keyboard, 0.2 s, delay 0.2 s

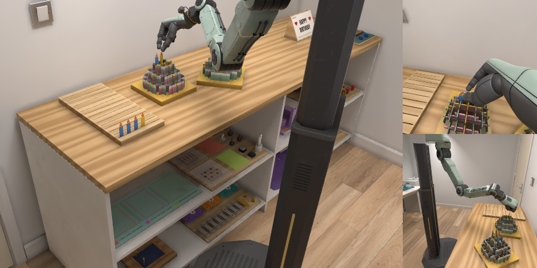R -142 705 1714, -40 86 -30, -61 0 80, 0, tips 19 43 149, 21 69 151, 8 52 89, -13 48 80. Base. Camera 914, 2 56 83, 100 -4 0

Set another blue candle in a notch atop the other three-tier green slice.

> a7 f9 s45 e1
